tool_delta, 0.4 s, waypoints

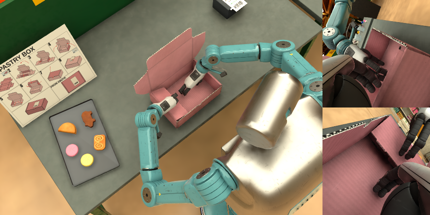R 41 1510 763, -10 99 11, -78 -1 -62, 60, tips 14 8 124, 20 84 125, 5 83 125. L -67 1453 660, -10 88 46, -81 20 -55, 49, tips 13 -12 124, 21 -75 125, 4 -76 125. Base. Camera 1527, -6 91 40, 100 6 0

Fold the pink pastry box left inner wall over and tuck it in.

R504496513501501499498t501502500i501499501m500500500 L505502509493496501453t504465492i499519496m500511497 B500500500
